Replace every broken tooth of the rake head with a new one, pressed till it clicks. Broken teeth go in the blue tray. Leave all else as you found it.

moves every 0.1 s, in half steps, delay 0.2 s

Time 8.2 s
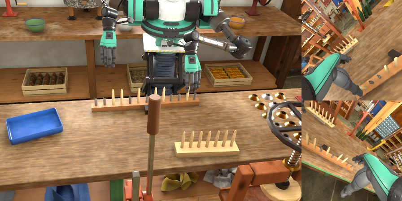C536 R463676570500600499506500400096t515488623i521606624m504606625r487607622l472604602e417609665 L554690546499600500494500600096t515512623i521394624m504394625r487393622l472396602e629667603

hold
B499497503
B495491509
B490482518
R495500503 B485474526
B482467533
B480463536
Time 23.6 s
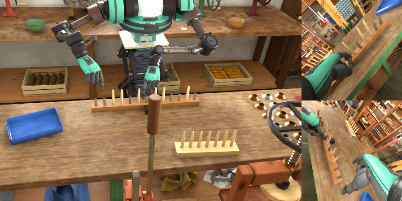C536 R445693536500600500576500435055t515497625i515590625m506544574r490540566l479539560e391666622 L509719564497599484517516597000t532422594i529390621m505460564r490462559l478463555e592680635

R500526500t500511500i500489500 L501518506
Rt500511500i500488500 L504524507i500502501
Rt500510500i500495500 L502528508i500504502
Rt500509500i500494500 L502532508i500506502
Rt500509500 L504538507i500507503
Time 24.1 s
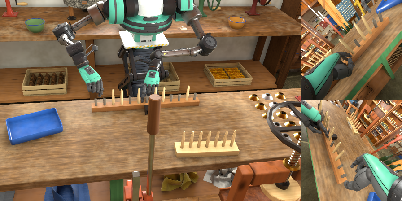C536 R446703536500600500576500435029t515514625i515573626m506543574r490540566l479539560e392670625 L508724563496598481516519597000t532422594i529384619m505460564r490462559l478463555e591681635

Rt501513497i502482496m500500499r500500499l500500499 L503540505i501511505
Rt500501500i500499500m501500500r500501500l500499500 L503536504i501515507
Rt499500500m500500501r500501500l500499500 L502534502i501517508
Rt499497501m500500501r500500501l500500501 Li501519509
Li501523509
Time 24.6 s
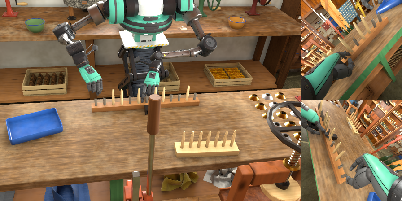C536 R446702537500600500576500435013t516526624i516564625m507543574r490540566l479539559e392670625 L508726564495597477516524596000t532422594i529377615m505460564r490462559l478463555e591684637

Li501525510
Li501526510
Rr500500499 Li500527510
Li500529510
Li500530509
Li500531509
Li500531509
Li499532509
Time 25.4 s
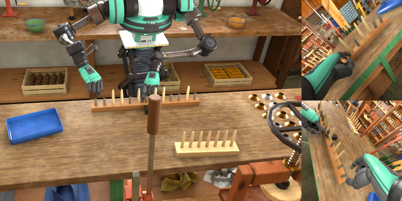C536 R446702537500600500576500435017t515524624i515569626m506543575r490540566l478539560e392670625 L508726564494597476516525596000t532422594i529380617m505460564r490462559l478463555e592684638

Li499533509
Li498534509
Li498535509
Li498536509
Li498537509
Li498538509
hold
R502502498
R502504498t500503500i500496500
R499516496t500505500i500494500 Li498535508
R499532496t500505500i500494500 Li498536508
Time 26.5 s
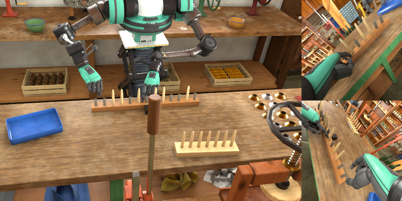C536 R446702537500600500576500435017t515524624i515569626m506543575r490540566l478539560e392670625 L508725563494597476515525596000t532422594i530384619m505460564r490462559l478463555e591684637

R499546496t500504500i500494500
R499554494t500504500i500494500
R499548494t500504500i501493500 Li498536507
R499536496t500504500i501493500
R499518496t500504500i501493500 Li497539508
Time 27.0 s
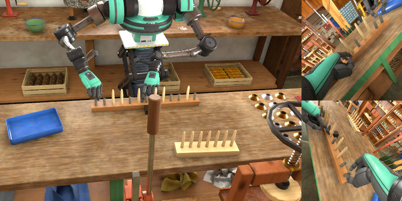C536 R446711536500600500576500435007t515530624i516561626m506543575r490540566l478539560e393673626 L508725563494597476515525596000t532422594i530384619m505460564r490462559l478463555e591684637

Rt500503499i500495498m500500499l500500499
Rt501508497i502490496m500500497r500500498l501500498
Rt501514495i502485493r500500497l501500497 Li497538507
Ri503485494m500500497r500500497 Li497535507
Rt502514496i503485494m500500497r500500497l501500497
